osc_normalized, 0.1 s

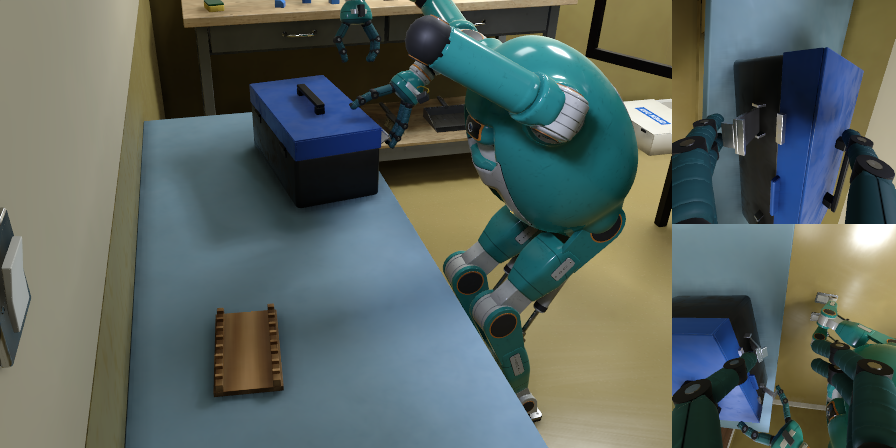R 361 -360 213, 4 35 -94, -99 -13 -9, 60, tips 0 -39 145, 12 38 146, -12 38 146. L 410 -38 149, 74 11 -66, 66 8 75, 126, tips 0 74 146, 12 -74 147, -12 -73 146. Base. Camera 879 1451 788, -21 -84 -51, -97 25 0

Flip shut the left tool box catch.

[0.000, 0.000, 0.000, 0.000, 0.000, 0.000, 0.04, 0.000, 0.000, 0.000, 0.000, 0.000, 0.000, 0.000, 0.000, 0.000, 0.000, 0.001, 0.020, 0.000, 0.000, 0.000, -1.00, 0.000, 0.000, 0.000, 0.000, 0.000, 0.000, 0.000, 0.000, 0.000, 0.000, 0.000, 0.000]
